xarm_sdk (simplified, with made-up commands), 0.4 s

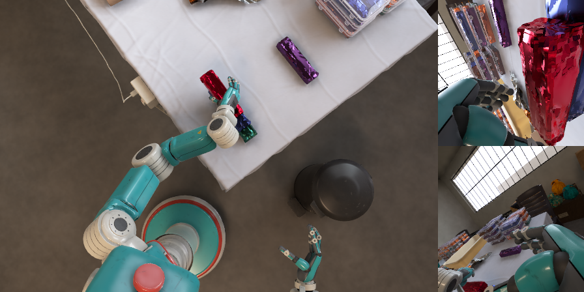R 354 -98 246, 4 100 0, 100 -4 2, 63, tips 10 -8 81, 14 69 82, 3 70 83, -8 70 80, -19 69 68. L 448 290 101, -2 77 -63, -100 1 5, 56, tips 10 2 82, 13 -64 83, 2 -64 83, -8 -65 81, -18 -63 71. Camera 295 92 1003, 6 9 -99, 80 -60 -1
right.set_servo_cartesian([354.2, -97.7, 246.4, 80.6, -88.8, -173.1])
right.set_gripper_position(850)
right.move_thumb(9.8, -7.6, 81.3)
right.move_index(13.9, 69.4, 82.1)
right.move_middle(2.6, 69.8, 82.7)
right.move_ring(-8.3, 70.1, 80.3)
right.move_little(-18.6, 68.6, 67.6)
left.set_servo_cartesian([447.5, 290.4, 101.0, 175.2, 50.5, -94.4])
left.set_gripper_position(755)
left.move_thumb(9.7, 2.2, 82.3)
left.move_index(13.4, -63.8, 82.8)
left.move_middle(2.1, -64.2, 82.7)
left.move_ring(-8.3, -64.6, 80.6)
left.move_little(-18.1, -62.6, 70.6)

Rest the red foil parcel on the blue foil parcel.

right.set_servo_cartesian([354.4, -97.9, 246.3, 81.6, -88.7, -174.0])
left.set_servo_cartesian([438.3, 336.7, 162.5, 175.0, 50.5, -90.2])
left.set_gripper_position(850)
left.move_thumb(9.7, 8.2, 81.4)
left.move_index(14.4, -69.6, 82.4)
left.move_middle(3.1, -70.0, 82.7)
left.move_ring(-8.3, -70.3, 80.6)
left.move_little(-18.1, -68.3, 67.7)
